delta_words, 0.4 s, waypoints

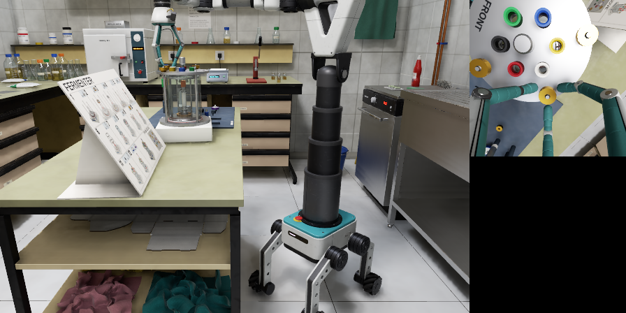R -257 76 1356, 0 100 1, -99 0 -11, 36, tips 0 -25 200, 21 12 199, -21 13 199. Base. Camera 1157, 0 30 95, 100 0 0

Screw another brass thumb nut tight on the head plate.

R near 1 ccw 3 close 26t500509499i491495500m508495500 B500500500
